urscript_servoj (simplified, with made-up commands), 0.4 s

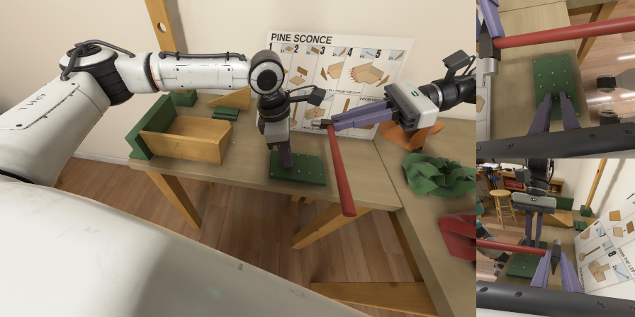R joints 74 32 -59 53 -55 91 -79, 566 -112 126, -15 85 -50, 98 18 0, 21. L joints 89 27 -89 99 93 -69 -9, 463 -13 40, 7 -37 -93, -99 -16 -1, 19. Torso joints 293. Base. Head 20 52. Camera 141 26 415, 58 21 -79, 34 -94 0
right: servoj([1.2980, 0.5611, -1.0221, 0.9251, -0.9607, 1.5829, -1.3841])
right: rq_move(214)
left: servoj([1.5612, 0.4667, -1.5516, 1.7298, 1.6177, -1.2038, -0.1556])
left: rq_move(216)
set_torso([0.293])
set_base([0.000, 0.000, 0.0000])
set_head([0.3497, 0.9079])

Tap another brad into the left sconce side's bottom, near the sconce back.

right: servoj([1.2992, 0.5587, -1.0224, 0.9191, -0.9576, 1.5879, -1.3803])
right: rq_move(255)
left: servoj([1.5610, 0.4668, -1.5517, 1.7331, 1.6164, -1.2035, -0.1522])
left: rq_move(254)
set_head([0.3478, 0.9075])
